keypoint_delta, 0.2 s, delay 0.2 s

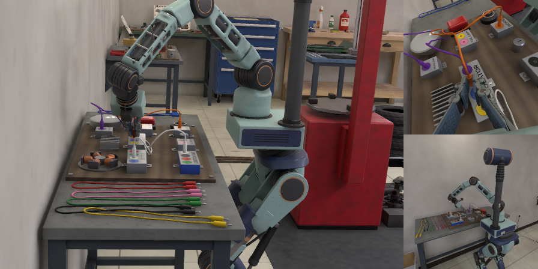R -191 479 1829, 5 72 69, 100 0 -7, 10. Base. Camera 548, 1 25 97, 100 -5 0

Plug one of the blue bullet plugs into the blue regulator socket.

R500497500485503499515503497 B500500500
